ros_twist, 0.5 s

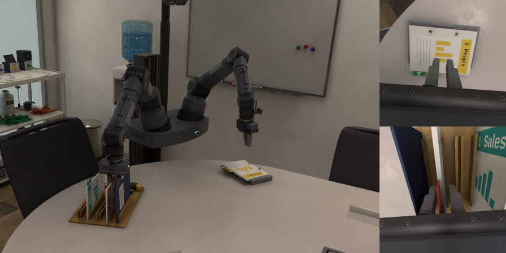R 363 -666 102, 0 0 -100, -83 -56 0, 22. L 529 30 171, 5 17 -98, 95 -30 0, 12. Base. Camera 1500 -1588 836, -61 73 -30, 76 65 5

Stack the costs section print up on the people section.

right_twist: {linear: {x: 0.000, y: 0.000, z: -0.003}, angular: {x: 0.00, y: 0.00, z: 0.00}}
right_gripper: {position: 0.000}
left_twist: {linear: {x: 0.000, y: 0.000, z: 0.000}, angular: {x: 0.00, y: 0.00, z: 0.00}}
left_gripper: {position: 0.012}
cmd_vel: {linear: {x: 0.000, y: 0.000}, angular: {z: 0.000}}
